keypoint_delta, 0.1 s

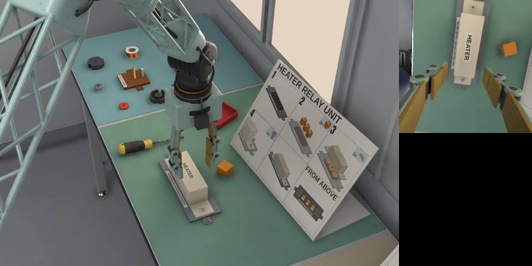R -16 1072 1080, 0 100 0, 92 0 39, 75. Base. Camera 1206, 0 67 75, 100 0 0

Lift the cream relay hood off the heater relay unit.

R501500499499499501499499501 B530500500
